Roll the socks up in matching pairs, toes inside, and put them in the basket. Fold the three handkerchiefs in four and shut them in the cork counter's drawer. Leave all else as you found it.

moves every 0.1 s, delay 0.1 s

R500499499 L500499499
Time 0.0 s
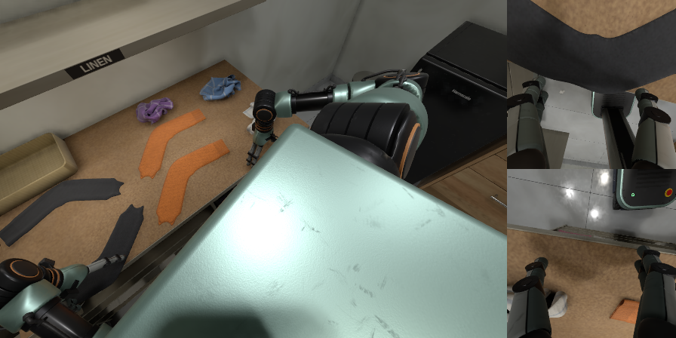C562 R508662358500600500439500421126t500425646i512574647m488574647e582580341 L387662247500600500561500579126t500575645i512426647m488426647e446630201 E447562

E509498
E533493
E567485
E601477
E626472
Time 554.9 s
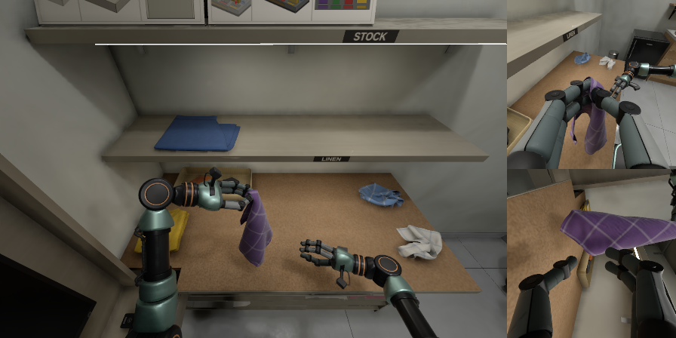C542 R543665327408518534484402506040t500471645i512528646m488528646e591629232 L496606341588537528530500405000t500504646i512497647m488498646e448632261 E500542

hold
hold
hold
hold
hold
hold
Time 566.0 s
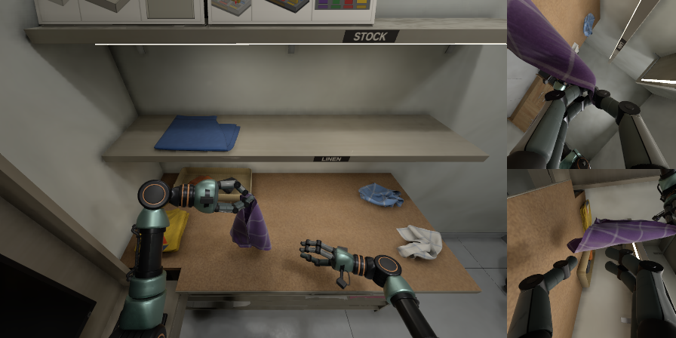C542 R543665327408518534483402506040t500471645i512528646m488528646e591629232 L495607341594528519512419557000t500503645i512497648m488501645e439633262 E500542

hold
hold
hold
R494495497494501504500t500504500i500495500m500495500
R488491495487503507500
R486490494484503508500t500504500
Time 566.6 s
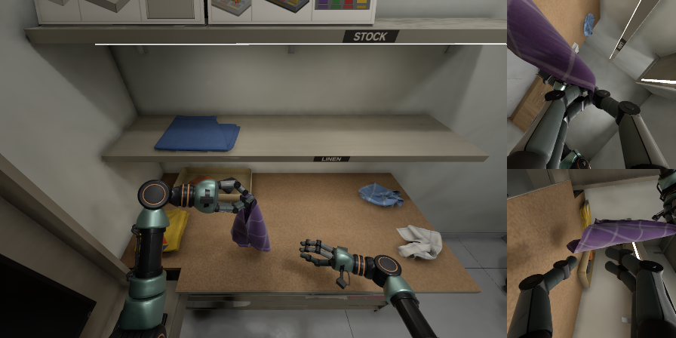C542 R542664327407517534486401509039t500471645i512527646m488527646e590629232 L495607341594528519512419557000t500503645i512497648m488501645e439633262 E500542

R486490494484503507500t500504500i500496500m500496500
R485490494484503507500t500502500i500498500m500498500
R485490494485503508500t500508498i500494499m500494499
R486491494484503508500t500502500i500499500m500499500
R486491494484504508500t500506499i500495499m500495499
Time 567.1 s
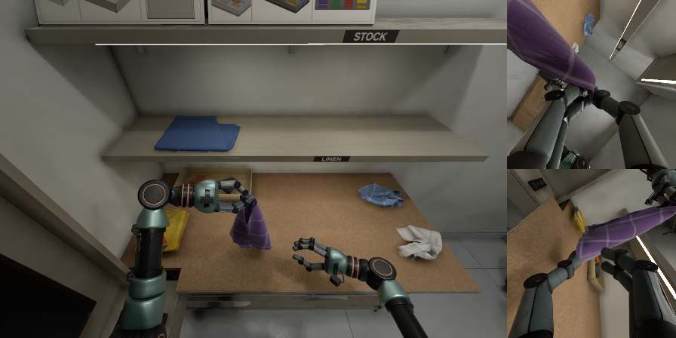C542 R535659325407514535500407538027t500478645i512521646m488521646e587630227 L495607341594528519512419557000t500503645i512497648m488501645e439633262 E500542

R486490494485504508500t500498501i500501500m500501500
R485490493484503508500i500502501m500502501
R486490494484503508500
R486490495484503508500
R485491497484503508500
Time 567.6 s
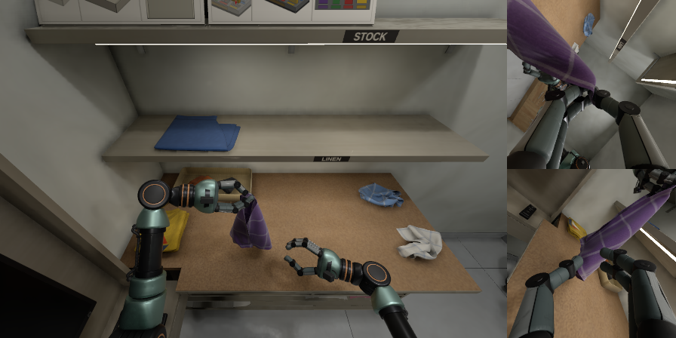C542 R528654322408511537516423562025t500479645i512521647m488521647e583631222 L495607341594528519512419557000t500503645i512497648m488501645e439633262 E500542

R483492500484502508500
R483492501485502508500
R483491502485502509500
R484492501484502509500
R484492501484501509500
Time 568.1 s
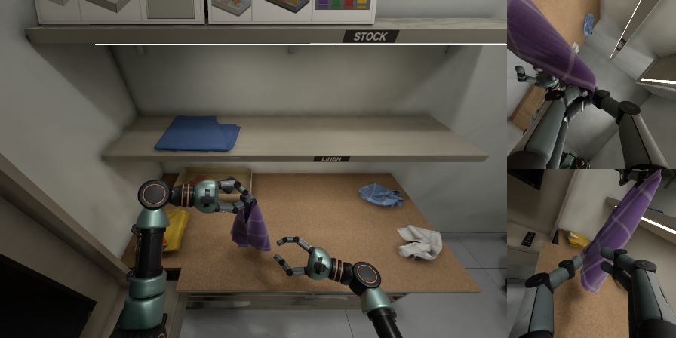C542 R519650323408507539530450581026t500478645i512521647m488521647e573633221 L495607341594528519512419557000t500503645i512497648m488501645e439633262 E500542

R484492501485501508500
R484491502485502508500
R484491502484502508500
R484492501484502508500
R484492501484502508500
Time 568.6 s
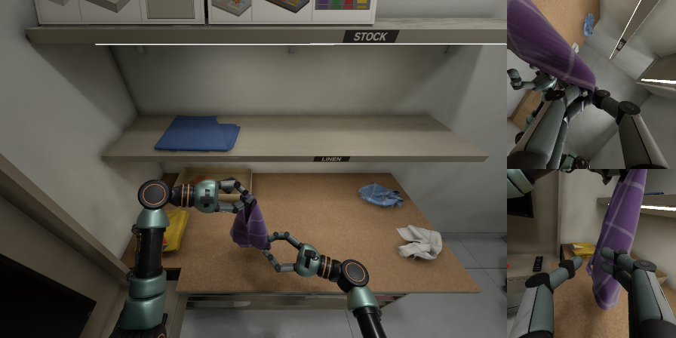C542 R510646324408505540538481590026t500478645i512521647m488521647e563635221 L495607341594528519512419557000t500503645i512497648m488501645e440633262 E500542

R485493501486502508500
R490495500491501505500
hold
R500499499
hold
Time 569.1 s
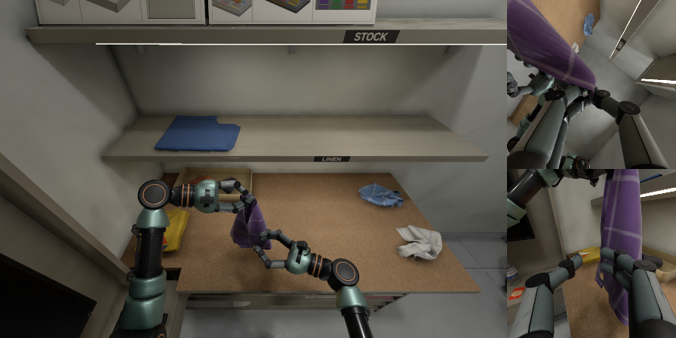C542 R505644325409503541541500591026t500478645i512521647m488521647e558635221 L495607341594528519512419557000t500503645i512497648m488501645e440633262 E500542

hold
hold
R500499499
hold
hold
hold
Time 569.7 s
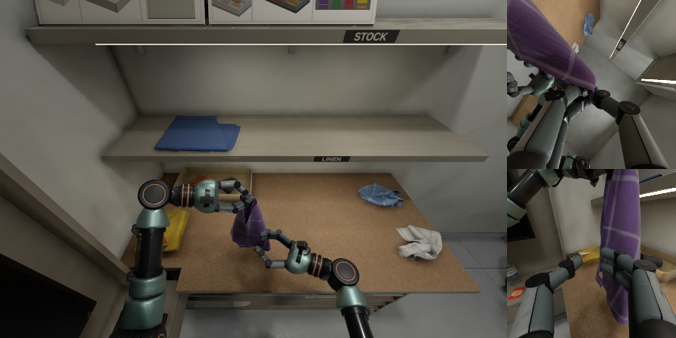C542 R505644325409503541541500591026t500478645i512521647m488521647e558635221 L495607341594528519512419557000t500503645i512497648m488501645e440633262 E500542

R501498500 L501499501
R502498502500501500500 L502499502
R503498503 L502499503
R503498503 L502499504
R503498503500501500500 L503499504
R503498503 L503499503
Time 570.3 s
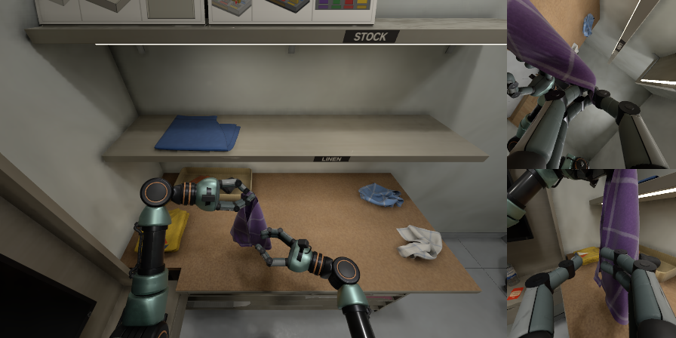C542 R506643326409504542542500591026t500478645i512521647m488521647e559635222 L496607342594528519512419557000t500503645i512497648m488501645e441632263 E500542

R503498503 L502499503
R503497503 L502499503
R503497503500501500500 L502499504
R503498503 L503499504
R502498503 L502499503
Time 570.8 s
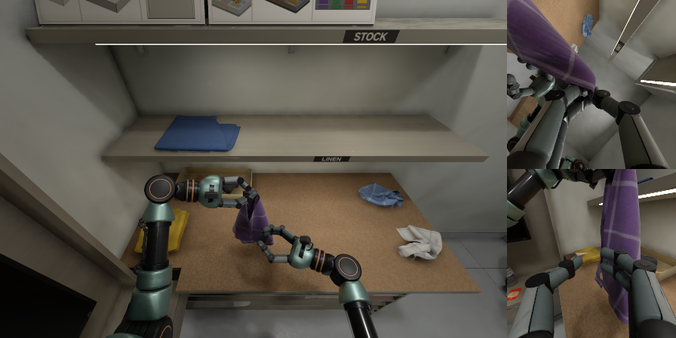C542 R508642328410504543543500590026t500478645i512521647m488521647e561635224 L497607345594528519512419557000t500503645i512497648m488501645e442631265 E500542

R502498503500501500500 L502499503
R503498503 L502499503
R503498503 L502498504
R503498504 L502498503
R502498505501501500500 L503499503
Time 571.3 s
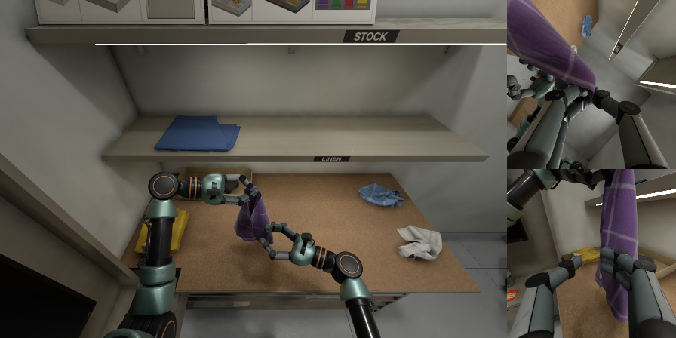C542 R509642330410504544544500590026t500478645i512521647m488521647e562636225 L498607347594528519512419557000t500503645i512497648m488501645e444631267 E500542

R502498505 L502500503
R502498505500501500500 L502499503
R502498505 L501499503
R502498505 L502499503
R502498505500501500500 L502499503
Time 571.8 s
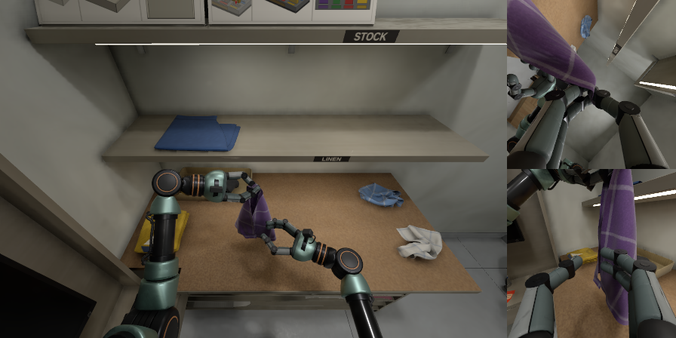C542 R510641334411504545545500589026t500478645i512521647m488521647e563636227 L499607349594528519512419557000t500503645i512497648m488501645e445630269 E500542

R502498505 L502499503
R502498505 L502499502
R502498505 L502499502
R502499505500501500500 L502499503
R502499505 L502499503
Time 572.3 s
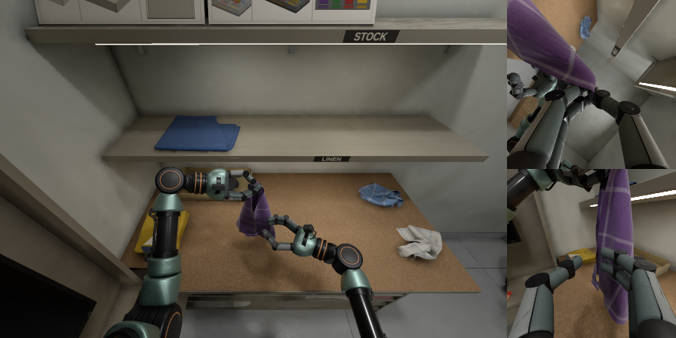C542 R512641337411504546546500589026t500478645i512521647m488521647e564636230 L501607351594528519512419557000t500503645i512497648m488501645e446629270 E500542

R502498505 L501498503
R502498505 L501498503
R502498505500501500500 L502499503
R502498505 L502500502
L501499501
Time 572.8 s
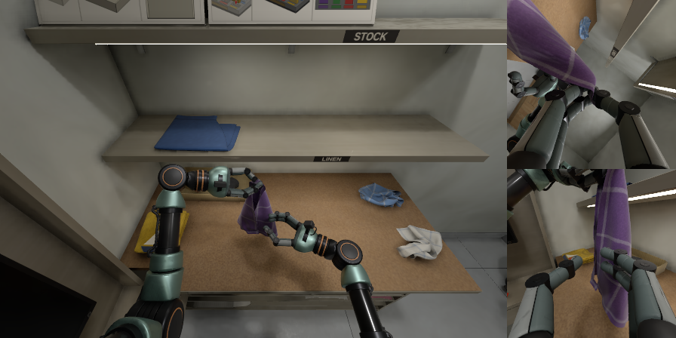C542 R513640340412504547547500588026t500478645i512521647m488521647e565636233 L502607354594528519512419557000t500503645i512497648m488501645e447628272 E500542

R500499500
hold
hold
hold
hold
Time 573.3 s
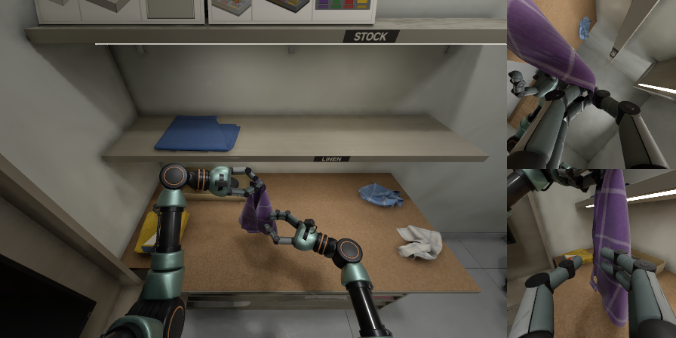C542 R513640341412504547547500588026t500478645i512521647m488521647e565636234 L502607354594528519512419557000t500503645i512497648m488501645e447628273 E500542

hold
hold
hold
hold
hold
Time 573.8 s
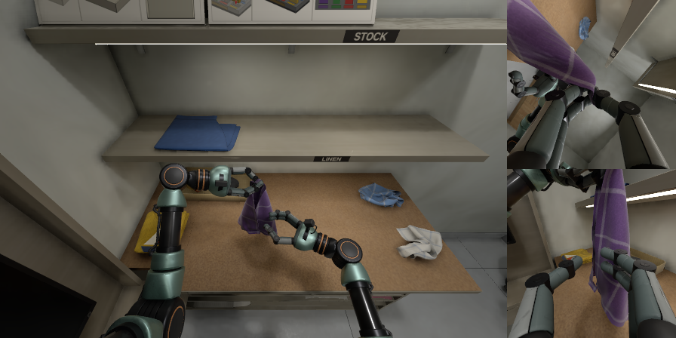C542 R513640341412504547547500588026t500478645i512521647m488521647e565636233 L502607354594528519512419557000t500503645i512497648m488501645e447628272 E500542

hold
hold
hold
hold
hold
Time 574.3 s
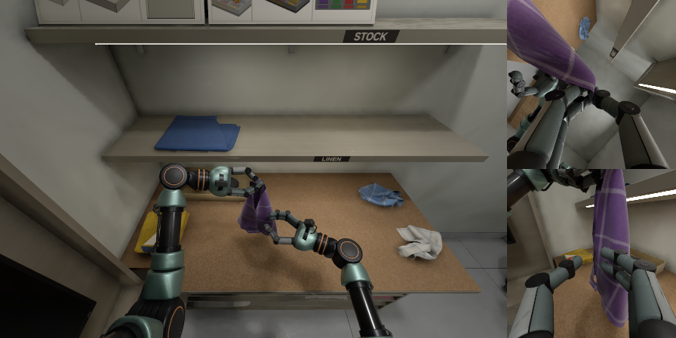C542 R513640341412504547547500588026t500478645i512521647m488521647e565636233 L502607354594528519512419557000t500503645i512497648m488501645e447628272 E500542

hold
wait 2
R498497501
R495495503500499500500
R494494504
R494495503500498500500
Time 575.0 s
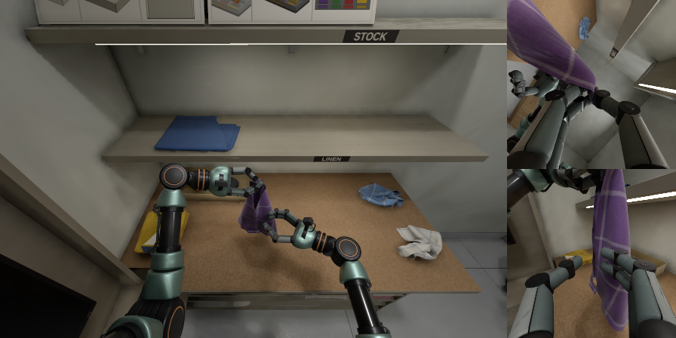C542 R512639342412503547547500588026t500478645i512521647m488521647e563636235 L502607354594528519512419557000t500503645i512497648m488501645e447628272 E500542

R494495503
R495495503
R495495503500499500500
R494494504500498500500
R494494504
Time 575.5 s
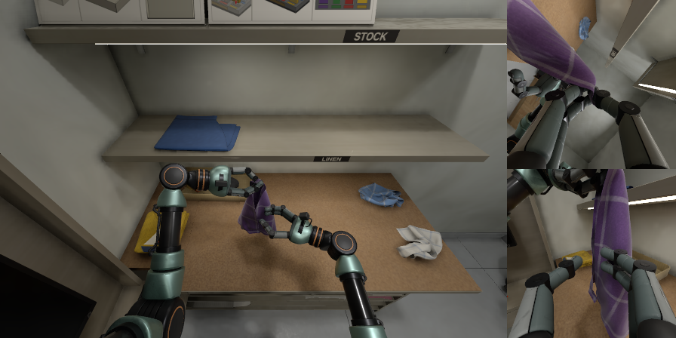C542 R509637344411503545545500590026t500478645i512521647m488521647e561636238 L502607354594528519512419557000t500503645i512497648m488501645e447628272 E500542

R495495503500499500500
R495495503500499500500
R494494504501498500500
R494494504
R495496503500499500500
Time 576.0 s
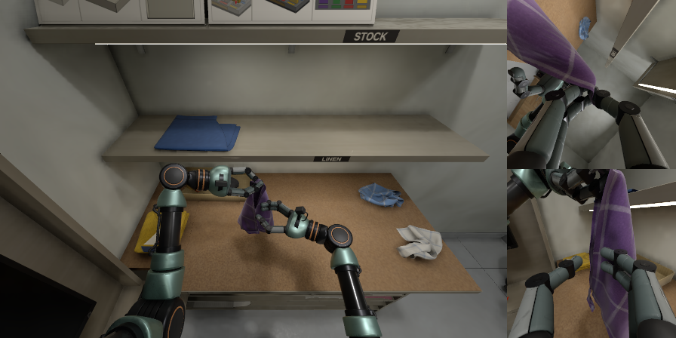C542 R506634347409503542542500591026t500478645i512521647m488521647e559636243 L502607354594528519512419557000t500503645i512497648m488501645e447628272 E500542

R495497502
R496498501
R496498500
R496499500
R496499500
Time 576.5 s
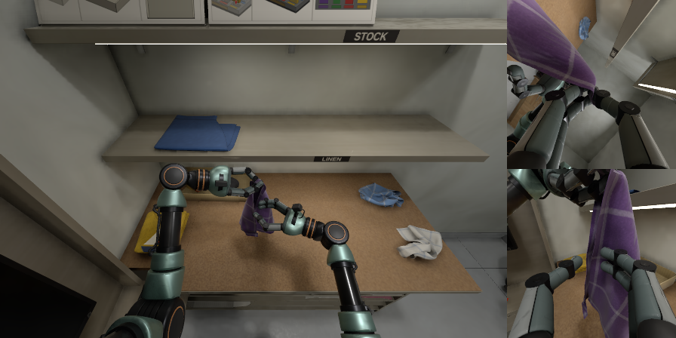C542 R504634348409503542542500591026t500478645i512521647m488521647e557636244 L502607354594528519512419557000t500503645i512497648m488501645e447628272 E500542

R496499500
R496499500
R496499500
R496499500
R496499500
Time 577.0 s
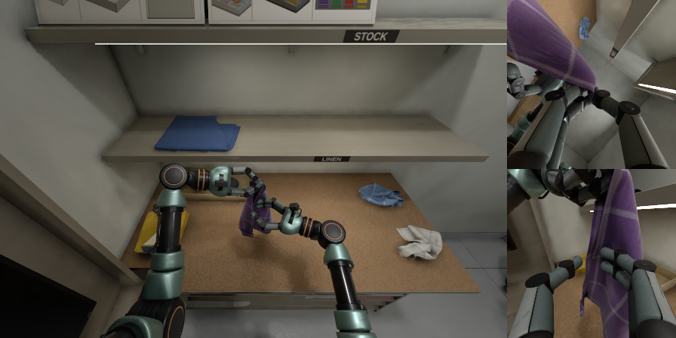C542 R502634349409503542542500591026t500478645i512521647m488521647e555636245 L502607354594528519512419557000t500503645i512497648m488501645e447628272 E500542

R496500500
R496499500
R496499500
R496499500
R496500499
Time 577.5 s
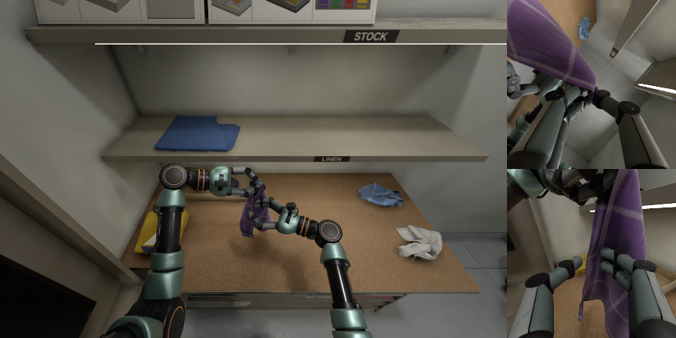C542 R500634349409503542542500591026t500478645i512521647m488521647e552636245 L502607354594528519512419557000t500503645i512497648m488501645e448628272 E500542

R496500499
R497500499
R497499499
R496499499
R496500499
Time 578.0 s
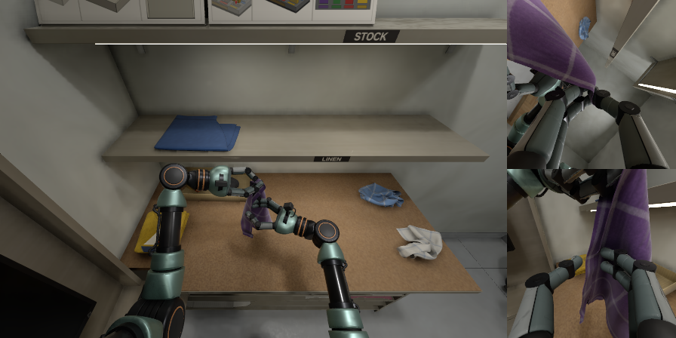C542 R498634349409503542542500591026t500478645i512521647m488521647e551636245 L502607354594528519512419557000t500503645i512497648m488501645e448628272 E500542

R496500499
R497500499
R498499498
hold
hold
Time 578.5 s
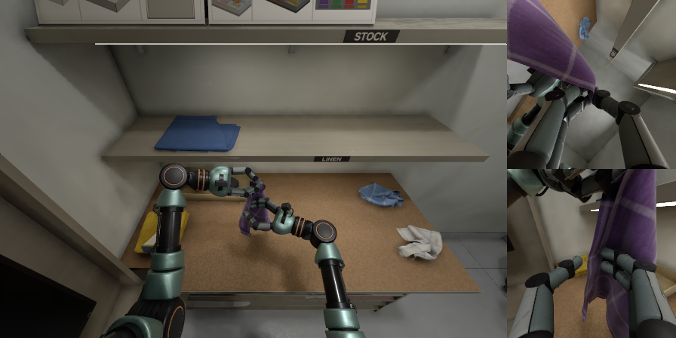C542 R496634349409503542542500591026t500478645i512521647m488521647e549635245 L502607354594528519512419557000t500503645i512497648m488501645e448628272 E500542

hold
hold
hold
hold
hold
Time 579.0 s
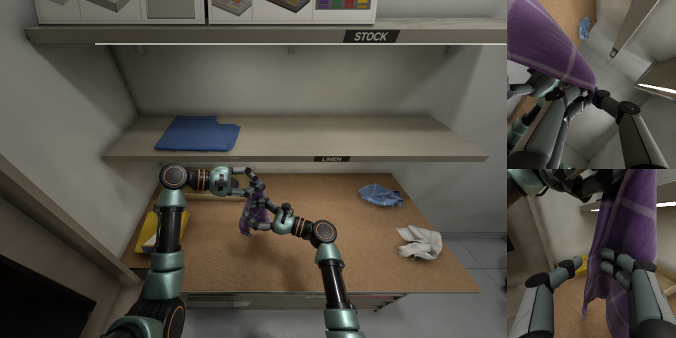C542 R496634349409503542542500591026t500478645i512521647m488521647e549636245 L502607354594528519512419557000t500503645i512497648m488501645e448628272 E500542

hold
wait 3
R499503499500499500500
R498507498
R498509498
R498509497
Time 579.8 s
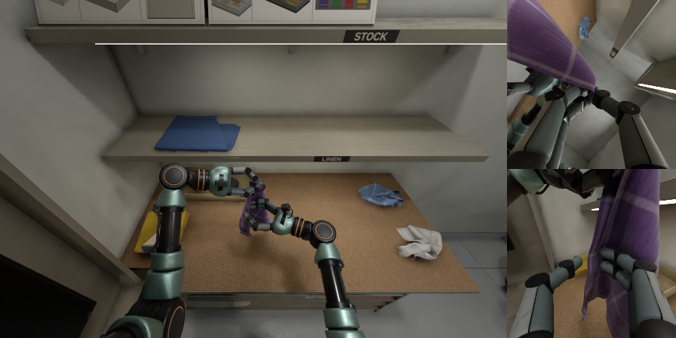C542 R496636349409503541541500591026t500478645i512521647m488521647e549635245 L502607354594528519512419557000t500503645i512497648m488501645e448628272 E500542

R499509497500499500500
R499509497
R499509498
R498509498
R498508497500499500500
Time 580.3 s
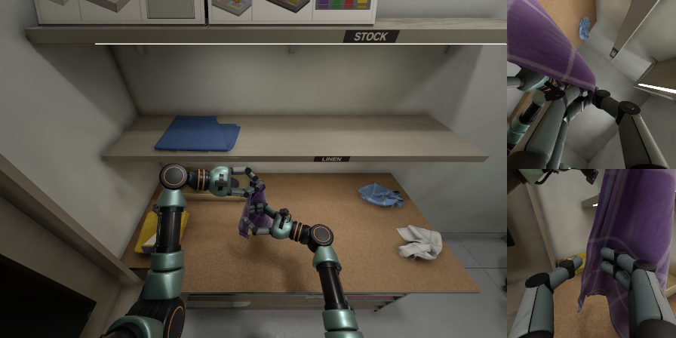C542 R495642348408503540540500592026t500478645i512521647m488521647e549635245 L502607354594528519512419557000t500503645i512497648m488501645e447628272 E500542

R498508497
R499508498
R499509498501499500500
R498509497
R498509497
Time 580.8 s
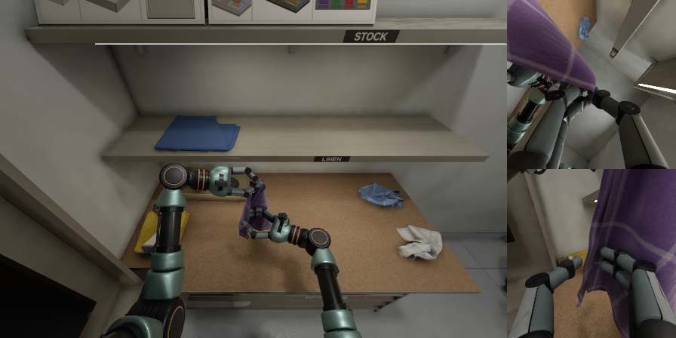C542 R494647348408503538538500592026t500478645i512521647m488521647e549635246 L502607354594528519512419557000t500503645i512497648m488501645e448628272 E500542

R499508498
R499507498500499500500
R499506498
R499506498
R500507497
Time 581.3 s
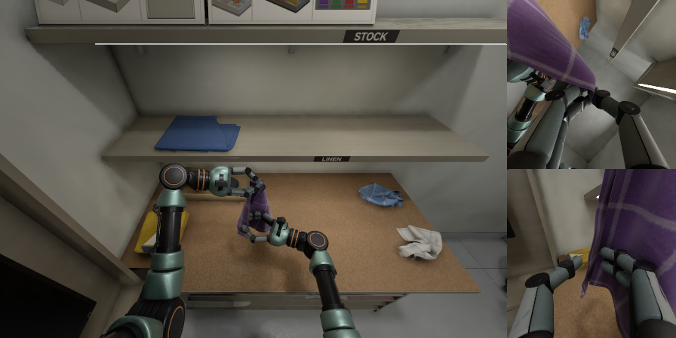C542 R494651347407503538538500593026t500478645i512521647m488521647e549635246 L502607354594528519512419557000t500503645i512497648m488501645e448628272 E500542

R500507497
R499506497500499500500
R499506498
R499506498
R500507498
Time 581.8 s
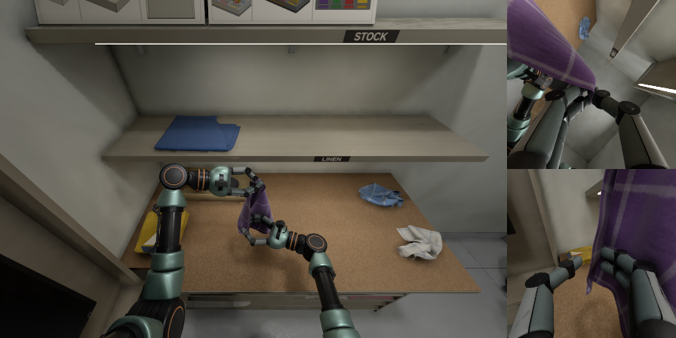C542 R493655346407503537537500593026t500478645i512521647m488521647e549635247 L502607354594528519512419557000t500503645i512497648m488501645e448628272 E500542

R499507498500499499500
R499507498
R499506498
R499506498
R499506498
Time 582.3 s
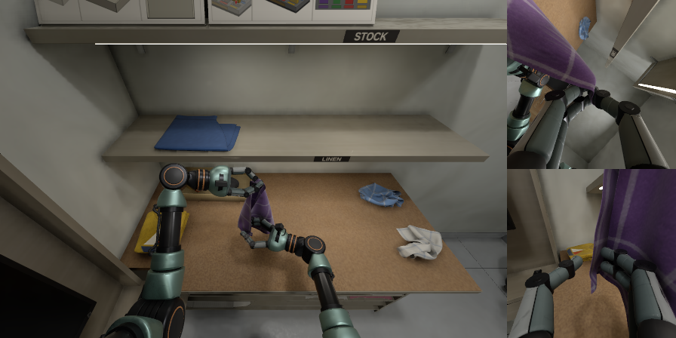C542 R493659346407504536536500593026t500478645i512521647m488521647e550635248 L502607354594528519512419557000t500503645i512497648m488501645e448628272 E500542

R499507497500499500500
R500506498
R500506498
hold
hold
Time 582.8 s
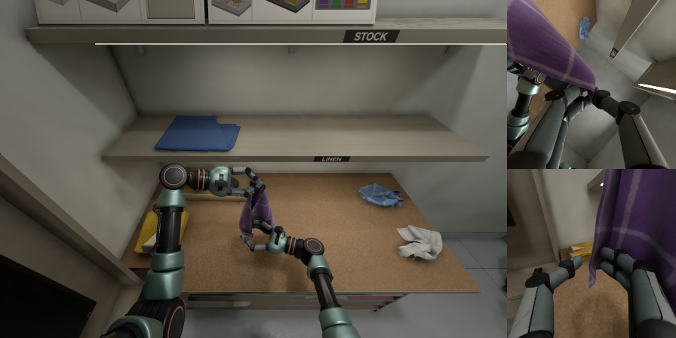C542 R493663345406504535535500594026t500478645i512521647m488521647e550635249 L502607354594528519512419557000t500503645i512497648m488501645e448628272 E500542

hold
hold
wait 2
Rt500504501i500494500m500494500
hold
Rt500505500i500494500m500494500
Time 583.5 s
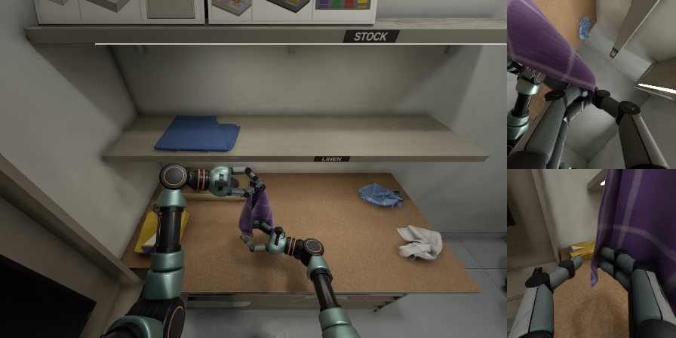C542 R492663345406504535535500594022t500480646i512519647m488519647e550635249 L502607354594528519512419557000t500503645i512497648m488501645e448628272 E500542

Rt500506500i500494500m500494500
Rt500506500i500494500m500494500
Rt500506500i500494500m500494500
Rt500506500i500494500m500494500
Rt500506500i500494500m500494500
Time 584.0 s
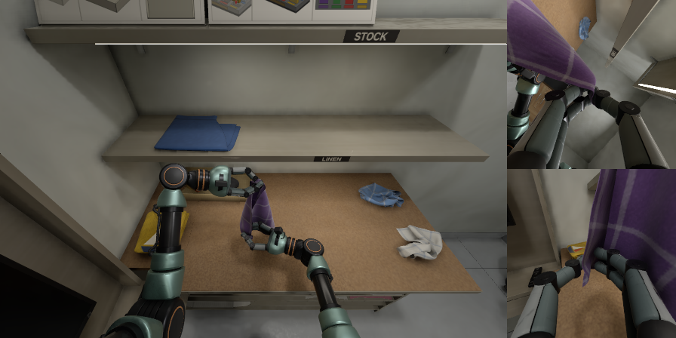C542 R492663345406504535535500594005t500488646i512510647m488510647e550635249 L502607354594528519512419557000t500503645i512497648m488501645e448628272 E500542

Rt500506500i500494500m500494500
Rt500506499i500493499m500494499
R501499499t500507499m500494499
Rt500511495i500490496m500491496
Rt500520489i500483492m500483492
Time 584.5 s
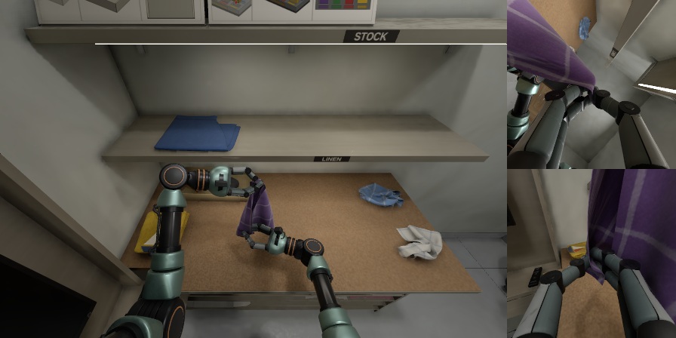C542 R493663345406504535535500594000t500493647i512506648m488506648e550635249 L502607354594528519512419557000t500503645i512497648m488501645e448628272 E500542

Rt500528482i500477487m500477487
Rt500527483
R501499499t500526484
hold
hold
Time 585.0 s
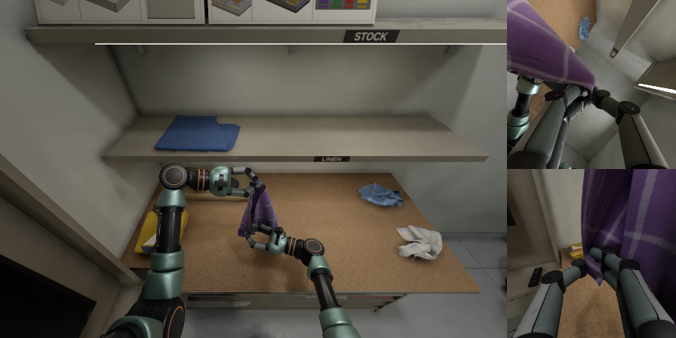C542 R493663345406504535535500594000t500495645i512505648m488503647e550635249 L502607354594528519512419557000t500503645i512497648m488501645e448628272 E500542

hold
hold
hold
hold
hold
